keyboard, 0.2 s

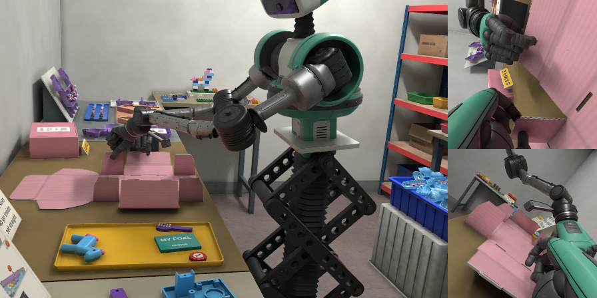R -237 466 1604, 11 86 -51, 18 -52 -84, 27, tips 16 18 107, 16 76 108, 6 44 75, -10 40 66, -21 39 59. L -341 440 1497, -63 77 -10, 17 1 -99, 0, tips 17 -36 107, 19 -52 109, 7 -45 62, -10 -43 55, -23 -42 50. Base. Camera 495, 2 25 97, 100 -6 0

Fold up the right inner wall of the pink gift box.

R> x1 L> thumb 1 2 0 index 0 -2 0
